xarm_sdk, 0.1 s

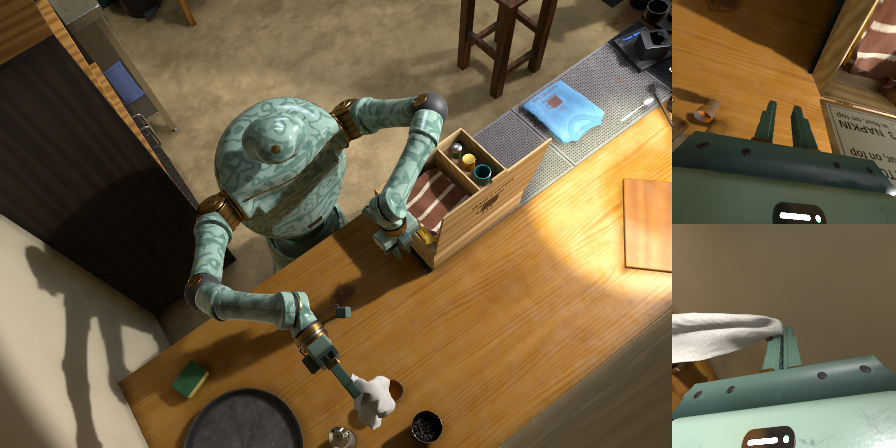R 777 -241 511, 99 1 -17, 17 -1 99, 2. L 519 89 249, 18 0 -98, 0 100 0, 22. Base. Camera 1007 -249 1650, -43 16 -89, 60 79 -15
right.set_servo_cartesian([777.4, -240.6, 511.3, 99.8, -0.8, 90.7])
right.set_gripper_position(15)
left.set_servo_cartesian([518.7, 88.5, 249.1, 179.8, 10.3, -179.8])
left.set_gripper_position(168)
base.move(0.0, 0.0, 0.0)

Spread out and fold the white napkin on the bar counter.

right.set_servo_cartesian([777.4, -240.6, 511.4, 99.7, -0.8, 90.7])
right.set_gripper_position(0)
left.set_servo_cartesian([518.6, 88.8, 249.1, 179.7, 10.3, -179.8])
